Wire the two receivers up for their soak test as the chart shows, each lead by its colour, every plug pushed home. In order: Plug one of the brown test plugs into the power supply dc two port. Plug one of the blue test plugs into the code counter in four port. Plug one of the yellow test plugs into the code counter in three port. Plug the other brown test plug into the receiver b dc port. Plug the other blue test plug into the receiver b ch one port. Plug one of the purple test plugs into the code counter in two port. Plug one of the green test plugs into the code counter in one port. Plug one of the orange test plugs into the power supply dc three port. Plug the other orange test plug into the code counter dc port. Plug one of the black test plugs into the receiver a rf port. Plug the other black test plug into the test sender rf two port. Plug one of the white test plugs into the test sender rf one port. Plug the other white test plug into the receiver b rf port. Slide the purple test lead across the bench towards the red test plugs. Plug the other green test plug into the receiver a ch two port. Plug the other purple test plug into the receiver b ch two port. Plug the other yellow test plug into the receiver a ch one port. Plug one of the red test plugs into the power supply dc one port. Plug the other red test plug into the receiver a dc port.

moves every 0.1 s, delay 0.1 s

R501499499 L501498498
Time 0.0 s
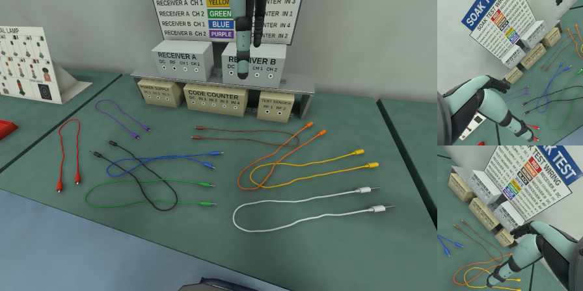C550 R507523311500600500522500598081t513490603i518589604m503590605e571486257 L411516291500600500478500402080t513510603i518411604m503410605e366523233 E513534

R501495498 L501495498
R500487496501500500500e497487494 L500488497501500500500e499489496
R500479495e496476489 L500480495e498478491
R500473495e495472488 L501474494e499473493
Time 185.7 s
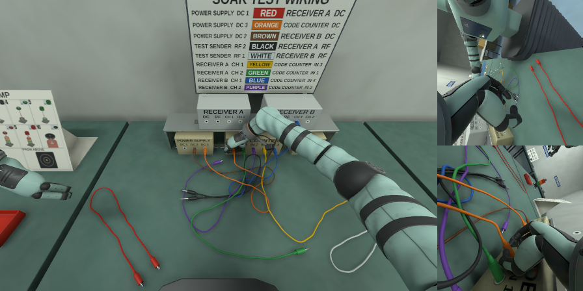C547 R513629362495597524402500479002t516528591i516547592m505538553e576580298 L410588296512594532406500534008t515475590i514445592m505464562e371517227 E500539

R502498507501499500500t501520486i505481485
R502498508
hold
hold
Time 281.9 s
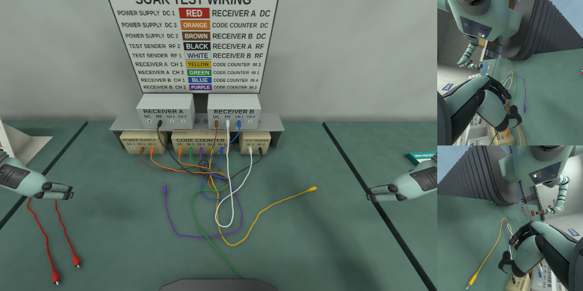C547 R587588295488594532406500466008t514525590i515554591m505536563e634560224 L411588296512594532406500534008t515475590i514445592m505464562e371518227 E500539

B500446501
B500453501
B500463500
B500475500
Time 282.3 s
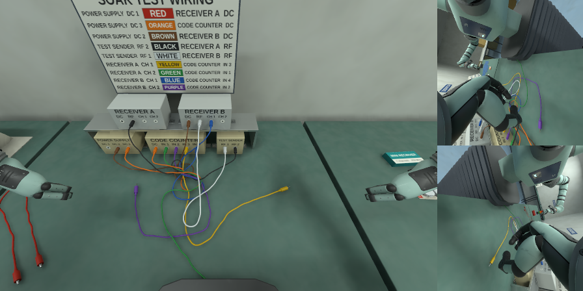C547 R586588295488594532406499466008t514525590i515554591m505536563e635560225 L410588296512594532406500534008t515475590i514445592m505464562e372518227 E500539

B500489500
hold
hold
hold
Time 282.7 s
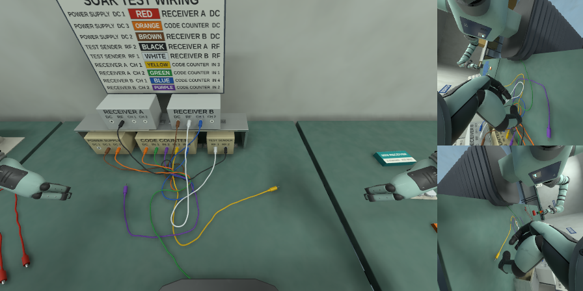C547 R585588295488594532406500466008t514525590i515554591m505536563e632560225 L409588296512594532406500534008t515475590i514445592m505464562e370518227 E500539

hold
hold
hold
hold
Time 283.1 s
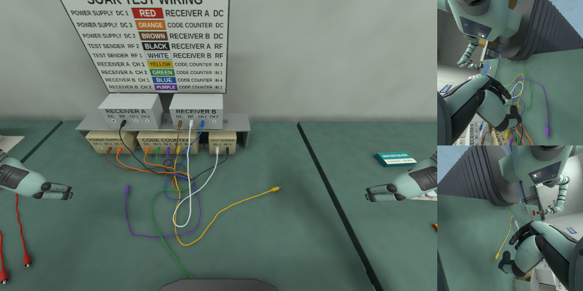C547 R587588295488594532406500466008t514525590i515554591m505536563e634560224 L410588296512594532406500534008t515475590i514445592m505464562e371518227 E500539

hold
hold
L508502494500506500500t500503500i500498500
L519505490500512500500t500504500i500496500
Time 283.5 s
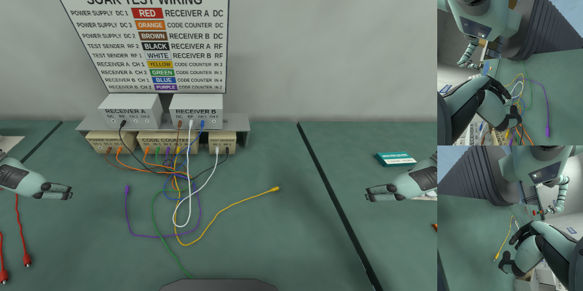C547 R587588295488594532406500466008t514525590i515554591m505536563e634560224 L410588296512594532406500534008t515475590i514445592m505464562e371518227 E500539

L524508487500515500500
L526509486500517500500
L528509485500518500500
L528509484500518500500
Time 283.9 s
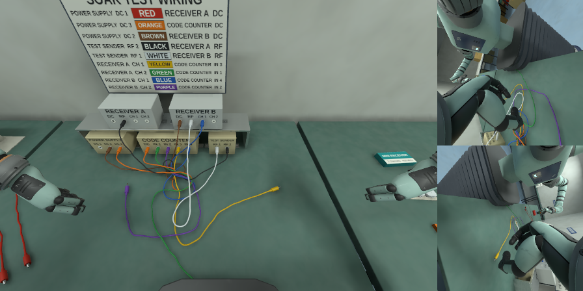C547 R586588295488594532406500466008t514525590i515554591m505536563e634560225 L419591291518594529414500551013t514479590i514442592m505464562e369522231 E500539

L528510484500518500500
L529510484500518500500
L529509485500518500500
L528509485500518499500
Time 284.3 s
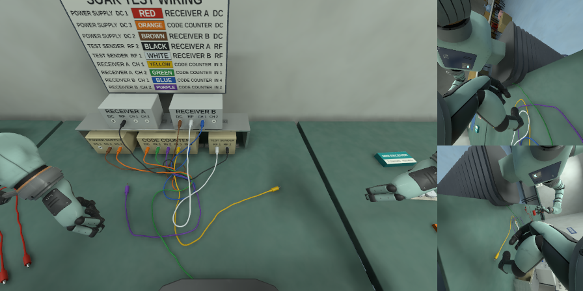C547 R587588295488594532406500466008t514525590i515554591m505536563e634560224 L432596284525594523431500573014t515479590i514441592m505464562e367531240 E500539

L528509485500518499500
L529509485500518500500
L529510484500518500500
L528510484500518500500
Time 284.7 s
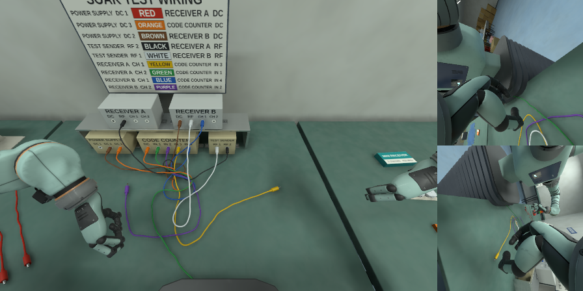C547 R587588295488594532406500466008t514525590i515554591m505536563e634560224 L447601277531594514458500591014t515479590i514441592m505464562e368545254 E500539

L528509485500519500500e520525540
L529509485500519500500e525525541
L529510485500518500500
L529510485500518499500
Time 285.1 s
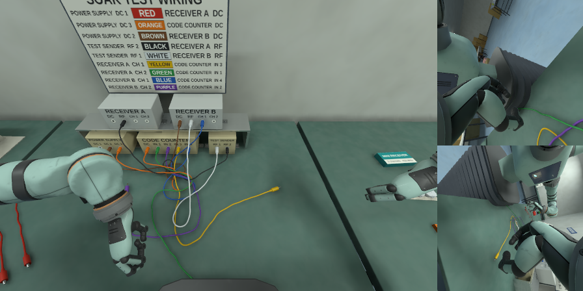C547 R586588295488594532406500466008t514525590i515554591m505536563e634560224 L458606271533594506482500598014t515479590i514441592m505464562e376557271 E500539

L529509484500518499500
L528509484500518500500
L528509485501518500500
L529510485501518500500
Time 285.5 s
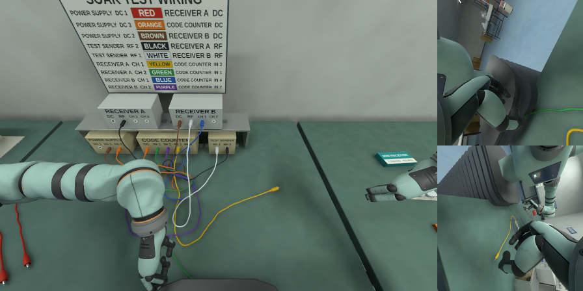C547 R586588295488594532406500466008t514525590i515554591m505536563e634560224 L471611264534594496511501599014t515479590i514441592m505464562e393567287 E500539

L528511485500518500500
L527511485500517499500
L523512487500515499500
L517514490500513499500
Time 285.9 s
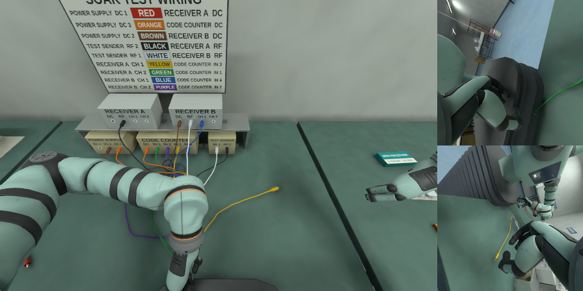C547 R586588295488594532406500466008t514525590i515554591m505536563e633560224 L486617257531594486541500591014t515479590i514441592m505464562e415573298 E500539

L510516494501509499500
L504516497501505500500
L500511499
L499504499500500499500
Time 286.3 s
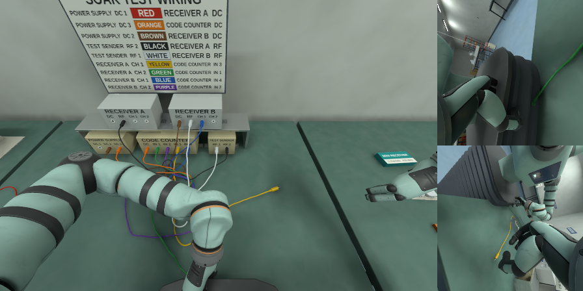C547 R586588295488594532406500466008t514525590i515554591m505536563e633560224 L491624254528594482554500584014t515479590i514441592m505464562e425576300 E500539

hold
hold
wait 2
L499499500
L499499502 B498500500
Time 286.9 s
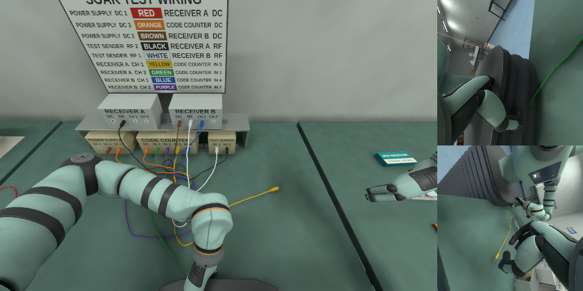C547 R586588295488594532406500466008t514525590i515554591m505536563e633560224 L491626254529594481555500584014t515479590i514441592m505464562e425576299 E500539

L499499504 B495500500
L499499506 B493500500
L499498508 B490500500
L500498510 B488500500
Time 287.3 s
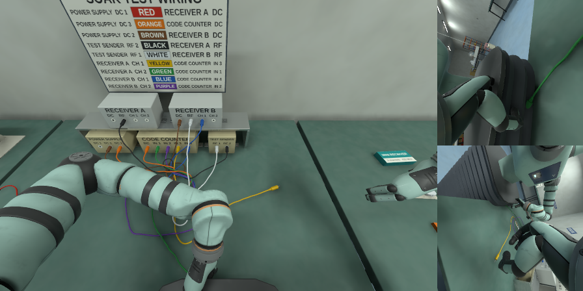C547 R586588295488594532406500466008t514525590i515554591m505536563e633560224 L491626256529594481555500584014t515479590i514441592m505464562e425575299 E500539

L500499511 B487500500
L499499513 B487500500
L499499515 B486500500
L499499515 B485500500
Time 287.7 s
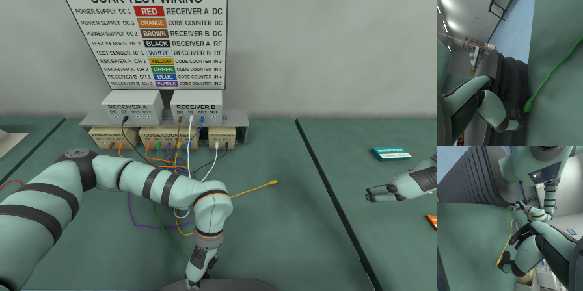C547 R586588295488594532406500466008t514525590i515554591m505536563e633560224 L491626262529594481555500584014t515479590i514441592m505464562e424573301 E500539

L499499513 B485500499
L499498513 B486500499
L499498512 B487500500
L499499511 B488500500
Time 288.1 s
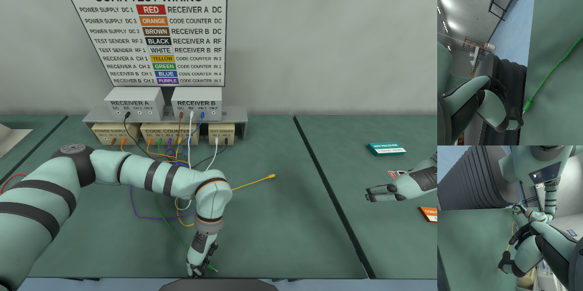C547 R586588295488594532406500466008t514525590i515554591m505536563e633560224 L491626269529594481555500584014t515479590i514441592m505464562e424570302 E500539

L499500510 B490500500
L499499508 B492500500
L499499505 B494500500
hold
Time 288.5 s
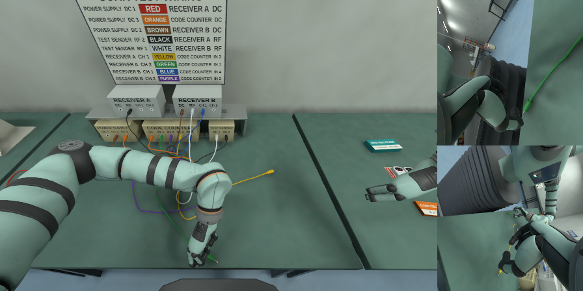C547 R586588295488594532406500466008t514525590i515554591m505536563e633560224 L491626273529594481555500584014t515479590i514441592m505464562e424569302 E500539

L499499500
hold
hold
hold
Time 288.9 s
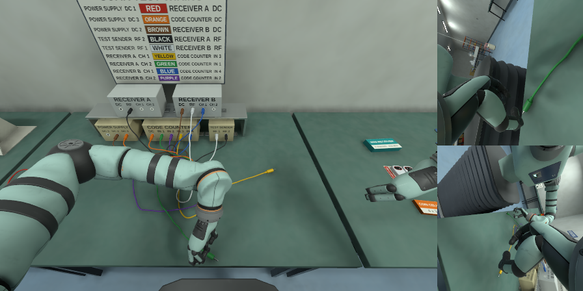C547 R586588295488594532406500466008t514525590i515554591m505536563e633560224 L491626274529594481555500584014t515479590i514441592m505464562e424568302 E500539

hold
L499509497500497500500
L499518496500495500500
L499519497500495500500
